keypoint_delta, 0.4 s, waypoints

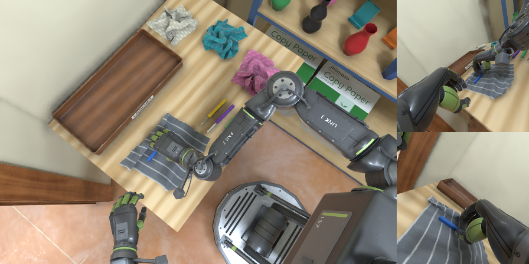R -121 895 177, -34 91 23, -75 -41 52, 21, tips 15 29 125, 21 64 125, 4 65 126, -12 66 122, -28 68 109. L -160 823 -6, 15 89 43, 30 37 -88, 24, tips 15 -27 124, 21 -66 126, 4 -67 125, -13 -67 122, -28 -69 109. Base. Camera 933, 1 97 25, 100 -1 0

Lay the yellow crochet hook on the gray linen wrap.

R527475521510501496516508494t500500500i500500500m500500500r500500500 L500500500498498504501502496t500500500i500500500m500500500r500500500l500501500 B500500500
